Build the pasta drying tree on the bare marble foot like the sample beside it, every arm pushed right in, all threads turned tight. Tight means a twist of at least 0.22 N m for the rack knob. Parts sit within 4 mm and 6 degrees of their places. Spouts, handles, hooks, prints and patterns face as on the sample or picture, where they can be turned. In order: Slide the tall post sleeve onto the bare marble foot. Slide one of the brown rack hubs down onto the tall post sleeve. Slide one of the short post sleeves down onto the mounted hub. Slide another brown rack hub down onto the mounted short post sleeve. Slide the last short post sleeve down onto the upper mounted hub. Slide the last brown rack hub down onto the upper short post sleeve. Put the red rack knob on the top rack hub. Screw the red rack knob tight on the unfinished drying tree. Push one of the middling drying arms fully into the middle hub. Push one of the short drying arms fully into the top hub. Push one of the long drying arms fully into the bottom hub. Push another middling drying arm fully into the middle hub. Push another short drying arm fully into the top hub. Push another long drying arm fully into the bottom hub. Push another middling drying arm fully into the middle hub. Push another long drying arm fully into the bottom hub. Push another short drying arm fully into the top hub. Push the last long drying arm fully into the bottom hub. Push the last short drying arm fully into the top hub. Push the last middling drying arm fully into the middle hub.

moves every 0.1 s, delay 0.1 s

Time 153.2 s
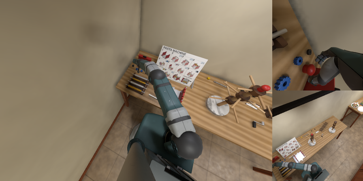C565 R505712435536582544422500563054t515512624i524581625m506581625e528615324

R504512506
R501505502
hold
hold
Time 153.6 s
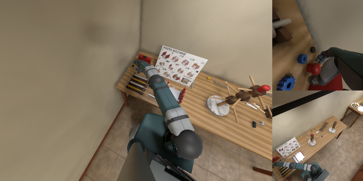C565 R507716437537582544423500563054t515512624i524581625m506581625e529627323

R500500500
R501500501
hold
hold
R499500499
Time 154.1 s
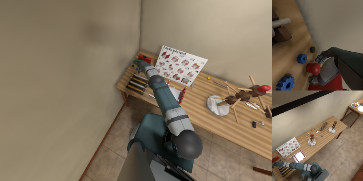C565 R507716437537582544423500563054t515512624i524581625m506581625e530628323

hold
Rt500505500i500495500m500496500
hold
Rt500505500i500495500m500495500
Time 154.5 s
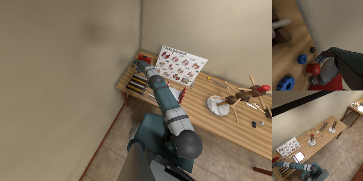C565 R506716437536582544423500563051t515514624i524579625m506580625e529627323

Rt500504500i500495500m500496500
Rt500504500i500495500m500496500
Ri500495500m500496500
Rt500504500i500495500m500496500
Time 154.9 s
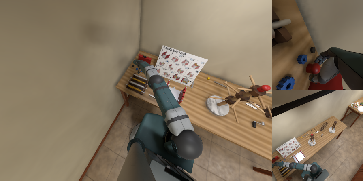C565 R506716437536582544423500563040t515519624i523573625m506574625e529627323

Rt500504500i500495500m500496500
Ri500495500m500496500
Rt499500500i500499500m500501500
Rt500505499i500498499m500499499
R501500500t501509498i500497499m500498499
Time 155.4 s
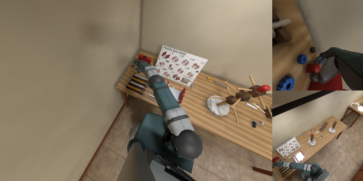C565 R506716437536582544423500563035t515520625i524569626m506571625e529627323

Rt501511498i499495499m500496499
R501497499m500496499
R502492495i499494499m500495499
R507485488
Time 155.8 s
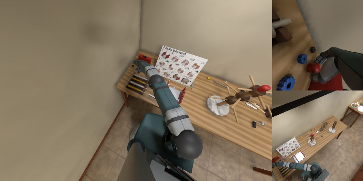C565 R507716437537582544423500563034t515522624i524570626m506571625e529626323

R514479477500500499500t501510498
R523472471500501499500
R529467472500502499500
R534463478499504499500
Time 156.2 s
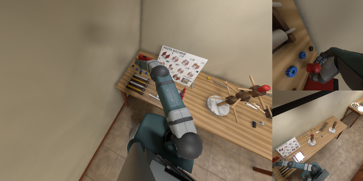C565 R512707428538581545423501564033t516522624i524569626m506571625e531603325

R536461484499505500500
R537459490499506500500
R538458495499506500500
R538457498500506500500
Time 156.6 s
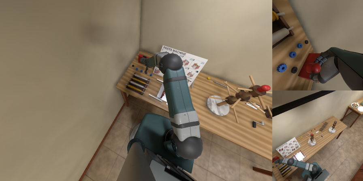C565 R527690420541581542427501569033t516522624i524569626m506571625e537581320

R538457500500506500500
R537457500499507501500
R536457499499507501500
R537457498500506500500
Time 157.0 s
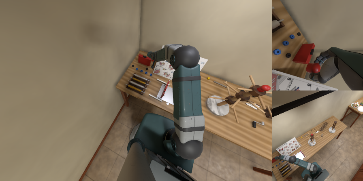C565 R542671419544582538434500575033t516522624i524569626m506571625e545567314

R537458495500506500500
R537458492500506500500
R536459489500506500500
R536459488500506500500
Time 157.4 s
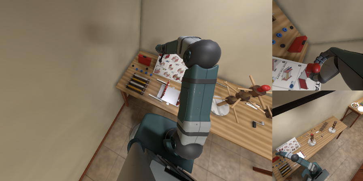C565 R558653417547582534442500581033t516522624i524569626m506571625e551556306

R536460487499506499500
R537459487499506499500
R537459488500506500500
R536459491500506500500
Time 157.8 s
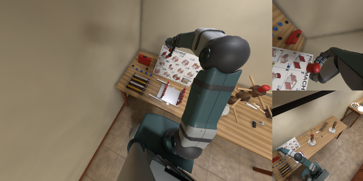C565 R573635411550582529449501586033t516522624i524569626m506571625e555546296

R537458494500506500500
R535460497500506500500
R531465498500506500500
R523474499500504500500
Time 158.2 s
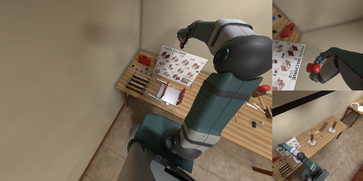C565 R588617408552582525457500590033t516522624i524569626m506571625e559541289

R515483500500503500500
R508491501
hold
R502500500
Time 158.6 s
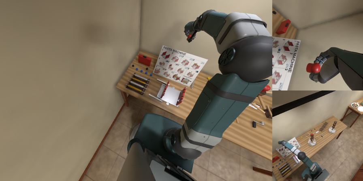C565 R595608407553582522461500592033t516522624i524569626m506571625e561541288

R501500500
hold
B500500499
B500500495
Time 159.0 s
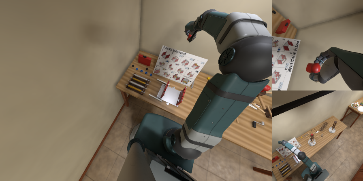C565 R596608408553582522461500592033t516522624i524569626m506571625e561541288

B500500489
B500500482
B500500475
R501500499 B500500469
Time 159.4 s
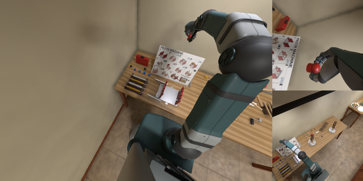C565 R596608408553582522461500592033t516522624i524569626m506571625e560541288

B500500464
B500500459
R501499500 B500500454
B500500449
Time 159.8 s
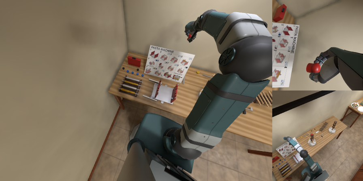C565 R596608407553582522461500592033t516522624i524569626m506571625e560541288

B500500444
B500500439
B500500435
R501500500 B500500431
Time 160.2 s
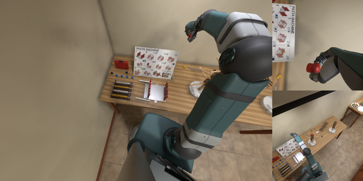C565 R596608407553582522461500592033t516522624i524569626m506571625e559541288

B500500428
R501500499 B500500425
B500500423
B500500420
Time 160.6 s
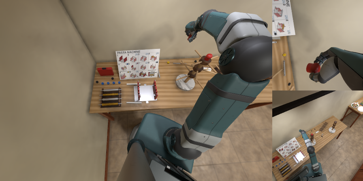C565 R596608407553582522461500592033t516522624i524569626m506571625e561541287

B500500419
B500500417
B500500416
B500500416
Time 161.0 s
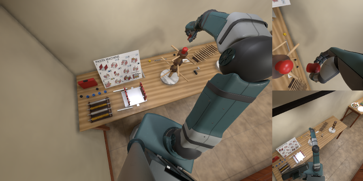C565 R596608407553582522461500592033t516522624i524569626m506571625e559541288

B500500417
B500500416
B500500417
B500500419
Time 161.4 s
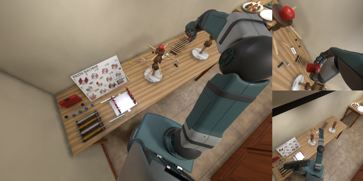C565 R596608407553582522461500592033t516522624i524569626m506571625e559541288

B500500421
B500500423
B500500426
B500500429
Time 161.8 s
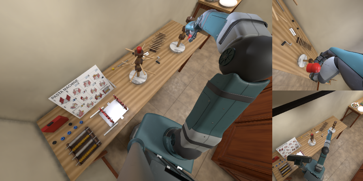C565 R596608407553582522461500592033t516522624i524569626m506571625e559541288

B500500432
B500500436
R500500500 B500500441
B500500445
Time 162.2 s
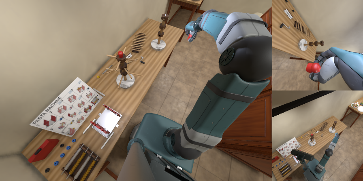C565 R596608407553582522461500592033t516522624i524569626m506571625e559541288

B500500450
B500500455
B500500460
R499499500 B500500466
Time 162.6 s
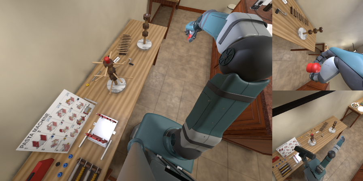C565 R596608407553582522461500592033t516522624i524569626m506571625e560541288

B500500472
B500500478
B500500483
R499500500 B500500489
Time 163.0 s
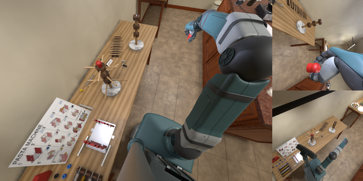C565 R596608407553582522461500592033t516522624i524569626m506571625e560541288

hold
B503500502
B510500508
B518500514
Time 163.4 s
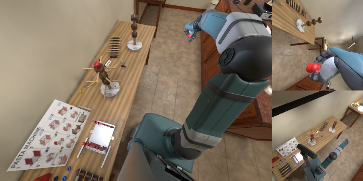C564 R596608408553582522461500592033t516522624i524569626m506571625e561541288

B525500520
B531501525
B538501530
R499500500 B544501533
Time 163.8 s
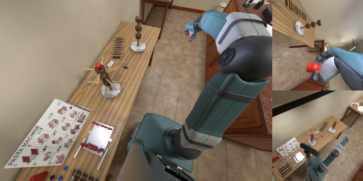C565 R596608408553582522461500592033t516522624i524569626m506571625e560541286

B550502537
B555502542
R499500501 B559502544
B563503547
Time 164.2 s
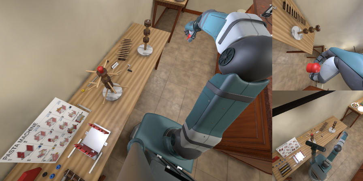C565 R595608407553582522461500592033t516522624i524569626m506571625e560541284

Rt500509498i499493498 B566503551
B568503551
B569504552
R499500500500500500500 B570504553
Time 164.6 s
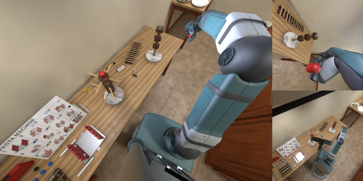C565 R595608408553582522461500592033t515522624i524568625m506570625e560541284

B570504551
B570504551
B568504550
B565503547
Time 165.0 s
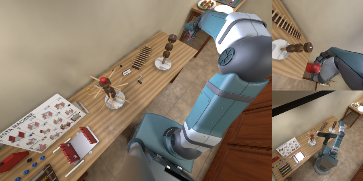C565 R595609408553582522461500592033t515521624i524568625m506570625e560541284

B562503545
R500499499 B558503544
B553503540
B548502535
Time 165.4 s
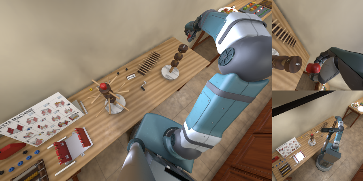C565 R595609407553582522461500592033t515521624i524568625m506570625e560541284

B543502530
R500499499 B536501526
B529501521
B523501517
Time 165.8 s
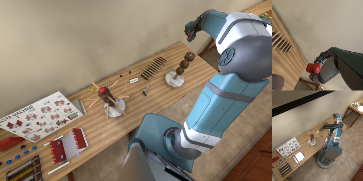C565 R595609407553582522461500592033t515521624i524568625m506570625e560541285

R500499498 B516501512
B508501505
hold
hold
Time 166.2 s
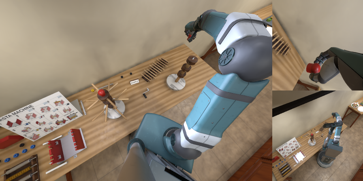C565 R596609407553582522461500592033t515521624i524568625m506570625e560541287

hold
hold
hold
hold
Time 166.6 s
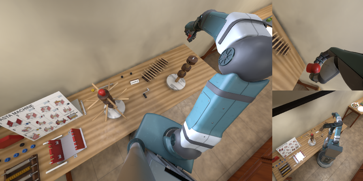C565 R596608407553582522461500592033t515521624i524568625m506570625e561541287

hold
hold
hold
hold
R502502495 B500500500
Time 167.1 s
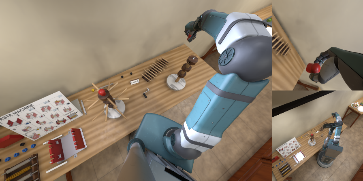C565 R596608407553582522461500592033t515521624i524568625m506570625e561541288

R504504488500501500500
R508506476500502500500
R511508466500504500500
R514511459500505500500
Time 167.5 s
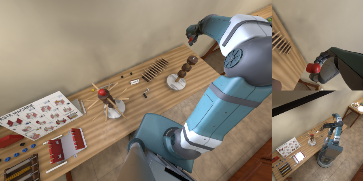C565 R598611400554582521463500593033t515521624i524568625m506570625e560538284

R515513457500505500500
R514511461499505500500
R512508467499504500500
R509508478
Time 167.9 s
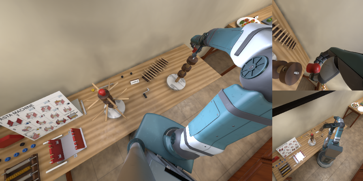C565 R603616382555582517470500595033t515521624i524568625m506570625e560533273

R505508489499501500500
hold
hold
hold
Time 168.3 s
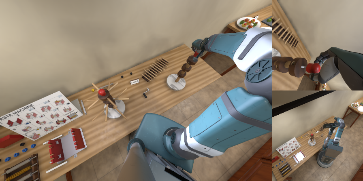C565 R605618378555582516471500596033t515521624i524568625m506570625e559532269

hold
hold
R500506500499499499500
R500512501499498498500
R500510501
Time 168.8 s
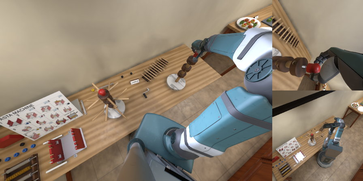C565 R605620378556581516470502596033t515521624i524568625m506570625e560532270

R500505500
R499503499499500500500
R499503499
R500503500t501511498i499495499
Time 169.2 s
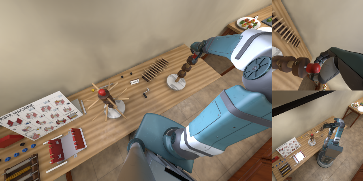C565 R605622378556581516470503595033t515521624i524568625m506570625e560533272

R500504501
R500505500
R500505500
hold
